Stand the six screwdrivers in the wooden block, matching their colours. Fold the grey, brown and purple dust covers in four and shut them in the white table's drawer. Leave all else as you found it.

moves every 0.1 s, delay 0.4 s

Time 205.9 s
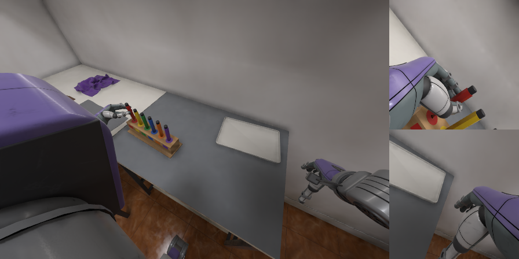C548 R588601288500600500556500583096t515488623i521606624m504606625r487607622e612555202 L425598369598506517517500401012t515468624i524441625m507441625r490457556e411587270 E534549

L500505500
hold
hold
hold
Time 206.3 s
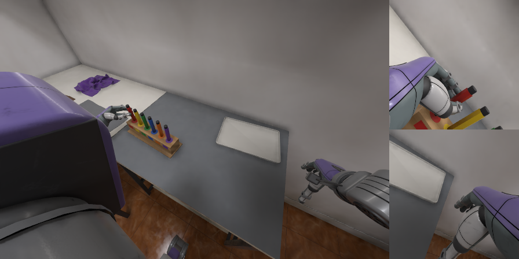C548 R588601288500600500556500583096t515488623i521606624m504606625r487607622e612555202 L425600369598506517517500401012t515468624i524441625m507441625r490457556e412588271 E534549

Lt501491498i499505499m500503499
Lt501500500i500501500m500501500
Lt500501500i500499500m500499500
Lt500501500i500498500m500498500
Lt500501500i500497500m500497500
Lt500502500i500497500m500497500
Lt500506500i500492500m500492500r500501504
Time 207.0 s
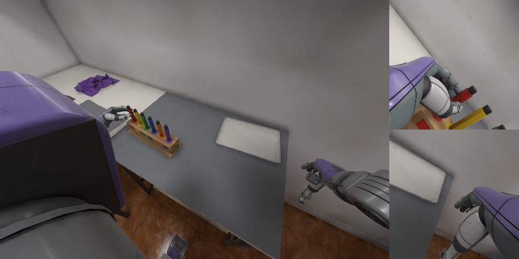C548 R588601288500600500556500583096t515488623i521606624m504606625r487607622e612555202 L425601369598506517517500401014t515470625i524441626m507441625r490457556e412588271 E534549

Lt500505500r500502506
Lr500503507
Lr500501505
Lr500500504
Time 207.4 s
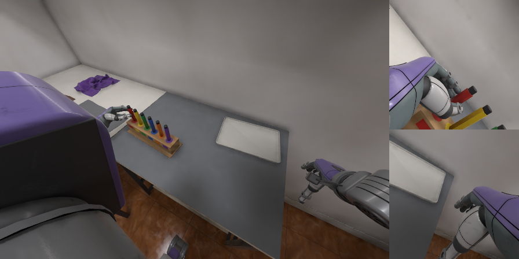C548 R588601288500600500556500583096t515488623i521606624m504606625r487607622e612555202 L425601369598506517517500401019t515472625i524437626m507437625r490457556e412588271 E534549

Lr500500503
hold
hold
L484491497t500502500i500498500m500497500
